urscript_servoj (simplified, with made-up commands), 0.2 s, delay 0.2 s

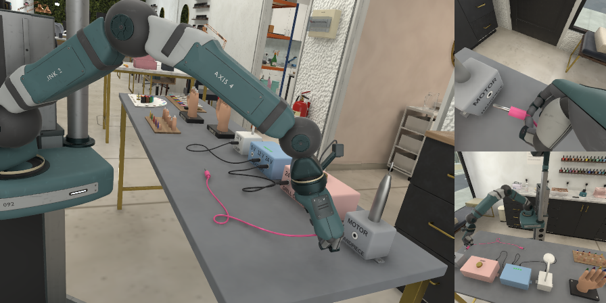R joints -39 44 75 38 69, 567 460 36, -27 51 -82, 86 -27 -44, 0, tips 17 35 106, 19 50 108, 6 44 63. Torso joints 492. Base. Camera 843 -116 396, -68 66 -32, 65 75 14
servoj([-0.6830, 0.7663, 1.3175, 0.6557, 1.2070])
rq_move(255)
set_thumb([0.017, 0.035, 0.106])
set_index([0.019, 0.050, 0.108])
set_middle([0.006, 0.044, 0.063])
set_torso([0.492])
set_base([0.000, 0.000, 0.0000])

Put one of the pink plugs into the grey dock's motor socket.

servoj([-0.6829, 0.7861, 1.3162, 0.6304, 1.2054])
set_thumb([0.018, 0.044, 0.101])
set_index([0.022, 0.039, 0.101])
set_base([0.000, 0.000, -0.0003])
